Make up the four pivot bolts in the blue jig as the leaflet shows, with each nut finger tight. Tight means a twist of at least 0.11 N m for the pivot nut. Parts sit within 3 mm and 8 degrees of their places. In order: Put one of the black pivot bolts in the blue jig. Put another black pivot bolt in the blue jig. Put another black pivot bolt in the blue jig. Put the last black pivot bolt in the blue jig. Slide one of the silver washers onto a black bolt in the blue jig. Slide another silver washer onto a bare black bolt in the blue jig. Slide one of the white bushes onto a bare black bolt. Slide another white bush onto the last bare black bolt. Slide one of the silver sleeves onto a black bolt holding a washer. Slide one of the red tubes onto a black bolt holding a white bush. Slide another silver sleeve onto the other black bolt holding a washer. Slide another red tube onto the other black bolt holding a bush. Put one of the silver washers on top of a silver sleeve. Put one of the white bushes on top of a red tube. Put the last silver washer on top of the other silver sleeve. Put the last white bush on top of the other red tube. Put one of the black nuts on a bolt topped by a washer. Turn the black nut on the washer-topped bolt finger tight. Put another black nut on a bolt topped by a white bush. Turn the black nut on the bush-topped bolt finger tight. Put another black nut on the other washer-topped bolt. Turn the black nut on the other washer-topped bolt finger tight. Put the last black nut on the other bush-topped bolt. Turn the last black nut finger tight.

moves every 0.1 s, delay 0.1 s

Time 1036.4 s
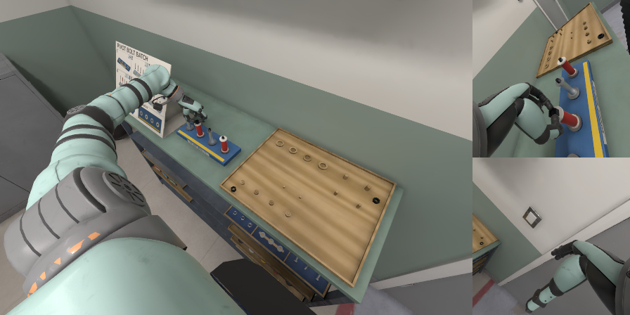C551 R627519247500600500565500576080t513490603i518589604m503590605e611518169 L457623401500600500400500505006t515474590i515449592m505462553e415568336 E540547

hold
Lt500494497i501506497
Lt500497499i500503499
Lt500501500i500499500
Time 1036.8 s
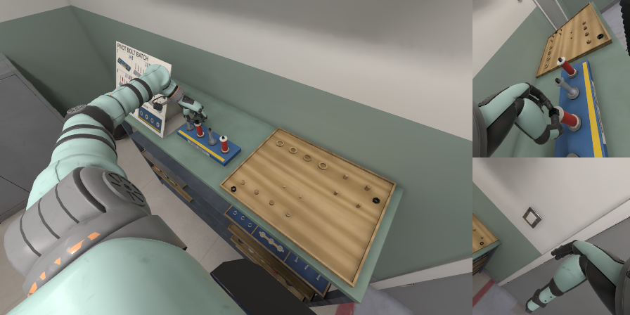C551 R627519247500600500565500576080t513490603i518589604m503590605e611518169 L457623401500600500400500505006t515475590i515449592m505462553e416568336 E540547

hold
Lt500502500i500498500
Lt500503500i500498500
Lt500504500i500497499
Lt500502500i500496500m500500501
